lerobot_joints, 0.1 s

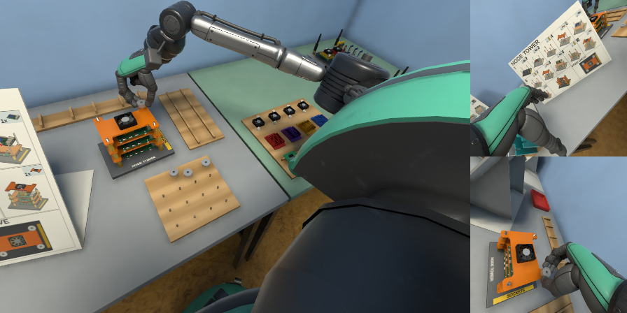R joints 61 59 -51 98 78 -61 -9, 565 -242 117, 2 1 -100, 79 62 2, 13, tips 15 34 123, 24 63 125, 6 60 124, -10 40 64, -21 39 58. L joints 59 116 -50 127 116 -48 -17, 383 371 214, 0 0 -100, -88 48 0, 96, tips 15 12 123, 21 -106 124, 4 -106 125, -13 -107 122, -28 -104 102. Torso joints 237. Base. Head -46 46. Camera 111 -58 483, 38 -50 -78, -71 -70 9
{"right_j1.pos": 61.1, "right_j2.pos": 59.4, "right_j3.pos": -50.8, "right_j4.pos": 97.5, "right_j5.pos": 78.3, "right_j6.pos": -60.9, "right_j7.pos": -8.5, "right_grip.pos": 13, "right_thumb_x.pos": 14.8, "right_thumb_y.pos": 33.7, "right_thumb_z.pos": 123.3, "right_index_x.pos": 23.7, "right_index_y.pos": 62.5, "right_index_z.pos": 124.7, "right_middle_x.pos": 6.1, "right_middle_y.pos": 60.5, "right_middle_z.pos": 124.0, "right_ring_x.pos": -9.8, "right_ring_y.pos": 40.2, "right_ring_z.pos": 63.5, "right_little_x.pos": -21.2, "right_little_y.pos": 39.1, "right_little_z.pos": 57.7, "left_j1.pos": 59.0, "left_j2.pos": 115.9, "left_j3.pos": -50.3, "left_j4.pos": 126.5, "left_j5.pos": 115.5, "left_j6.pos": -48.1, "left_j7.pos": -17.4, "left_grip.pos": 100, "left_thumb_x.pos": 15.1, "left_thumb_y.pos": 12.0, "left_thumb_z.pos": 123.1, "left_index_x.pos": 21.1, "left_index_y.pos": -105.7, "left_index_z.pos": 124.2, "left_middle_x.pos": 4.0, "left_middle_y.pos": -106.2, "left_middle_z.pos": 125.3, "left_ring_x.pos": -12.5, "left_ring_y.pos": -106.9, "left_ring_z.pos": 121.5, "left_little_x.pos": -28.1, "left_little_y.pos": -104.4, "left_little_z.pos": 102.2, "t1.pos": 237.3, "forward.pos": 0.0, "left.pos": 0.0, "turn_left.pos": 0.0, "pan.pos": -45.8, "tilt.pos": 46.1}

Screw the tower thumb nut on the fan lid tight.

{"right_j1.pos": 60.8, "right_j2.pos": 59.9, "right_j3.pos": -51.2, "right_j4.pos": 99.5, "right_j5.pos": 74.2, "right_j6.pos": -60.3, "right_j7.pos": -1.5, "right_grip.pos": 0, "right_thumb_x.pos": 18.8, "right_thumb_y.pos": 63.6, "right_thumb_z.pos": 109.7, "right_index_x.pos": 20.7, "right_index_y.pos": 46.5, "right_index_z.pos": 118.7, "right_middle_x.pos": 5.1, "right_middle_y.pos": 46.5, "right_middle_z.pos": 118.0, "right_ring_x.pos": -9.8, "right_ring_y.pos": 40.2, "right_ring_z.pos": 60.5, "right_little_x.pos": -20.1, "right_little_y.pos": 39.0, "right_little_z.pos": 55.8, "left_j1.pos": 59.0, "left_j2.pos": 115.9, "left_j3.pos": -50.4, "left_j4.pos": 126.4, "left_j5.pos": 115.6, "left_j6.pos": -48.1, "left_j7.pos": -17.5, "left_grip.pos": 100, "left_thumb_x.pos": 15.1, "left_thumb_y.pos": 12.0, "left_thumb_z.pos": 123.1, "left_index_x.pos": 21.1, "left_index_y.pos": -105.7, "left_index_z.pos": 124.2, "left_middle_x.pos": 4.0, "left_middle_y.pos": -106.2, "left_middle_z.pos": 125.3, "left_ring_x.pos": -12.5, "left_ring_y.pos": -106.9, "left_ring_z.pos": 121.5, "left_little_x.pos": -28.1, "left_little_y.pos": -104.4, "left_little_z.pos": 102.2, "t1.pos": 237.3, "forward.pos": 0.0, "left.pos": 0.0, "turn_left.pos": 0.0, "pan.pos": -45.8, "tilt.pos": 46.1}
